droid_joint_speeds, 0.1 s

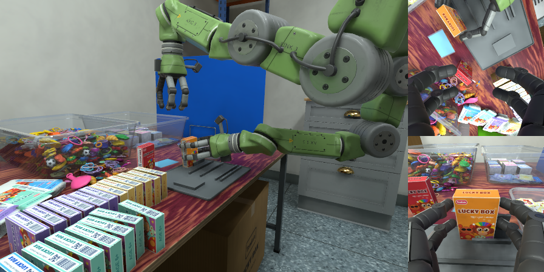R joints -34 -21 19 98 111 42 -41, 555 -34 63, 97 5 -23, 5 -100 1, 66, tips 18 -41 147, 18 41 147, -18 41 147, -18 -41 147. L joints -17 14 86 16 63 -154 48, 557 66 201, 2 4 -100, -84 54 1, 52, tips 18 34 133, 18 -34 134, -18 -34 134, -18 34 133. Torso joints 568. Base. Camera 98 622 269, 52 -83 -20, -85 -53 1

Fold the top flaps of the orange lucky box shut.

[0.00, 0.02, 0.00, -0.02, 0.01, 0.00, -0.01, 0.47, 0.000, 0.000, 0.000, 0.000, 0.000, 0.000, 0.000, 0.000, 0.000, 0.000, 0.000, 0.000, 0.00, 0.00, 0.00, 0.00, 0.00, 0.00, 0.00, 0.58, 0.000, 0.000, 0.000, 0.000, 0.000, 0.000, 0.000, 0.000, 0.000, 0.000, 0.000, 0.000, 0.000, 0.000, 0.000, 0.00]
